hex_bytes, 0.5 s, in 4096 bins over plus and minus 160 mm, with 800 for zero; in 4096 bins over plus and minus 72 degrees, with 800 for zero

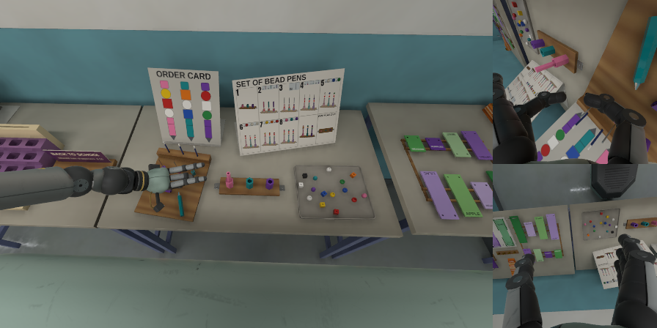R 512 226 253, 0 100 0, -100 0 4, 126, tips 0 -75 145, 23 74 147, 0 74 147, -23 74 147. L -197 666 333, 70 64 31, -68 73 3, 24, tips 0 22 129, 23 -103 129, 0 -20 131, -23 -101 130. Base. Head 2 59. Camera 763, 0 85 52, 100 0 0

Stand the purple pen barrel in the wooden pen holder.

8008008008008008000008008008008008008008008008008008008008009947656C88FDBC5CEE800800800800800800800800800800800800800800800800800
